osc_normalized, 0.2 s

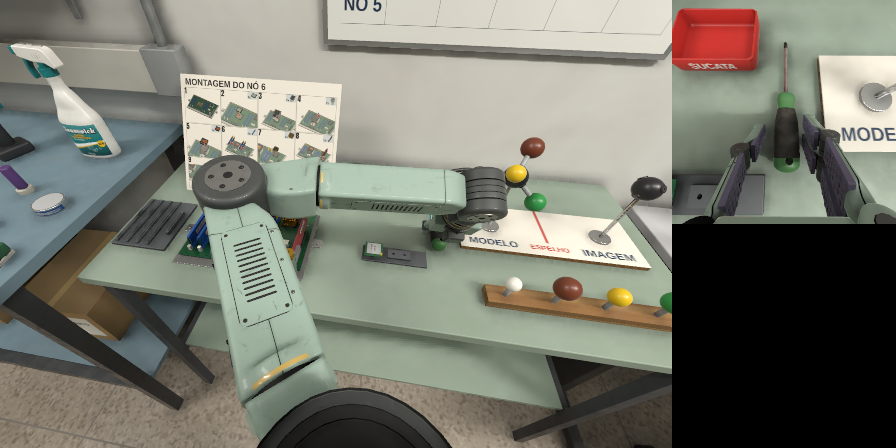R 726 -155 35, 51 -1 -86, -1 -100 0, 47. Base. Head 9 46. Camera 236 12 529, 69 10 -72, 15 -99 0

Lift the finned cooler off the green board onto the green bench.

[0.001, -0.002, 0.228, 0.000, 0.000, 0.000, 0.22, 0.000, 0.000, 0.000, 0.000, 0.000]
